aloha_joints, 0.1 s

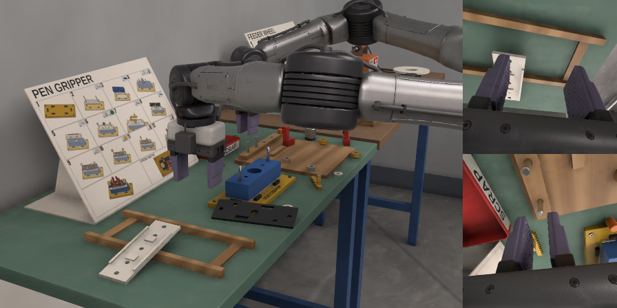R joints 104 47 -119 84 102 -73 -34, 593 -342 88, 0 0 -100, -92 39 0, 20. L joints 100 22 -106 75 102 -81 123, 620 115 127, 0 0 -100, -95 31 0, 62. Torso joints 286. Base. Camera 379 1118 518, 16 -93 -32, -99 -17 0
[1.737, 0.386, -1.842, 1.317, 1.777, -1.414, 2.149, 0.66, 1.818, 0.812, -2.069, 1.459, 1.785, -1.276, -0.599, 0.21, 0.286, 0.000, 0.000, 0.000]

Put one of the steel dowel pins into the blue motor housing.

[1.736, 0.453, -1.829, 1.269, 1.770, -1.445, 2.041, 0.66, 1.819, 0.813, -2.069, 1.459, 1.784, -1.277, -0.599, 0.21, 0.286, 0.000, 0.000, 0.000]
